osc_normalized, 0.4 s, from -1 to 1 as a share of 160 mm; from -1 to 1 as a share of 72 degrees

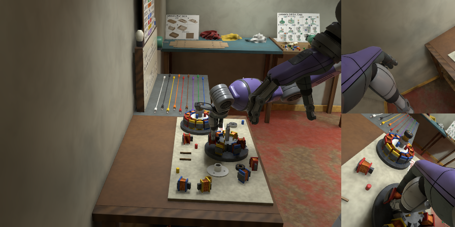R 474 -329 78, 0 2 -100, -8 -100 -2, 7, tips 15 29 124, 16 59 126, 7 44 63, -10 43 56. L 420 242 414, 0 0 -100, -100 0 0, 96, tips 15 12 123, 21 -106 124, 4 -106 125, -13 -107 122. Base. Camera 645 870 684, 0 -92 -39, -100 0 1

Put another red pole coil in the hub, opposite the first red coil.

[-0.005, 0.001, -0.059, 0.000, 0.000, 0.000, 1.00, 0.000, 0.000, 0.000, 0.000, 0.000, 0.000, 0.000, 0.000, 0.000, 0.000, 0.000, 0.000, 0.000, 0.000, 0.000, 0.000, 0.000, 0.000, -1.00, 0.000, 0.000, 0.000, 0.000, 0.000, 0.000, 0.000, 0.000, 0.000, 0.000, 0.000, 0.000, 0.000, 0.000, 0.000]
